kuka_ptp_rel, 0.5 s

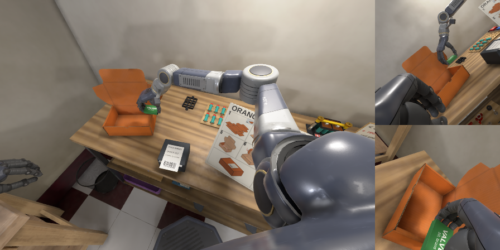R joints 29 87 -98 64 101 -44 -26, 637 -92 135, 8 -5 -99, 58 82 0, 65, tips 15 8 124, 21 87 125, 4 88 125, -12 88 122, -27 83 109. L joints 86 73 -90 78 140 -69 -85, 466 335 176, 24 -44 -87, -42 76 -50, 5, tips 15 -37 124, 21 -57 125, 4 -57 125, -12 -58 122, -28 -59 109. Torso joints 603. Base. Head -26 50. Camera 103 -32 639, 57 -28 -77, -44 -90 0

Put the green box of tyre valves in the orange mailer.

R: PTP_REL {A1 -18.06, A2 -4.54, A3 7.78, A4 -26.01, A5 4.08, A6 -5.21, A7 -21.97}
R: GRIP(49.7)
R: SET_thumb({thumb_x 1.0, thumb_y 0.1, thumb_z 0.0})
L: PTP_REL {A1 0.18, A2 0.02, A3 -0.05, A4 0.40, A5 -0.07, A6 0.19, A7 0.11}
L: GRIP(5.4)
